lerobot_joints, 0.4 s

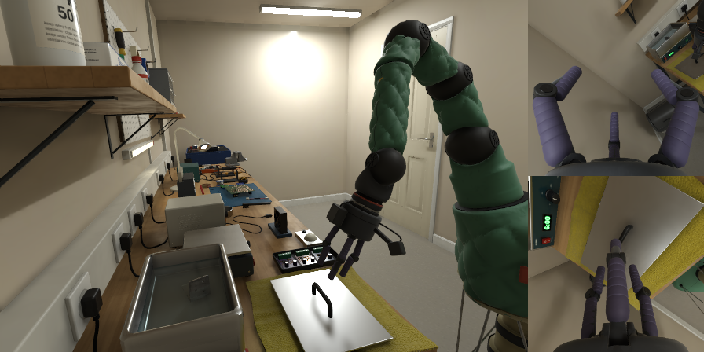R joints 26 2 38 103 -86 28 125, 449 -449 103, 25 -36 -90, -95 -27 -16, 47. L joints -6 -22 34 119 106 43 21, 468 11 467, 61 -79 -7, -77 -56 -29, 102. Torso joints 273. Camera 975 -297 428, -84 -50 -21, -51 86 -4
{"right_j1.pos": 25.7, "right_j2.pos": 2.1, "right_j3.pos": 38.1, "right_j4.pos": 102.8, "right_j5.pos": -86.3, "right_j6.pos": 28.3, "right_j7.pos": 124.6, "right_grip.pos": 46, "left_j1.pos": -6.1, "left_j2.pos": -22.3, "left_j3.pos": 33.9, "left_j4.pos": 119.4, "left_j5.pos": 106.2, "left_j6.pos": 42.8, "left_j7.pos": 20.7, "left_grip.pos": 100, "t1.pos": 273.1}

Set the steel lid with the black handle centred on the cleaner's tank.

{"right_j1.pos": 29.8, "right_j2.pos": 8.3, "right_j3.pos": 43.0, "right_j4.pos": 93.8, "right_j5.pos": -93.9, "right_j6.pos": 25.7, "right_j7.pos": 128.9, "right_grip.pos": 39, "left_j1.pos": -6.1, "left_j2.pos": -22.3, "left_j3.pos": 33.8, "left_j4.pos": 119.5, "left_j5.pos": 106.3, "left_j6.pos": 42.8, "left_j7.pos": 20.7, "left_grip.pos": 100, "t1.pos": 273.1}
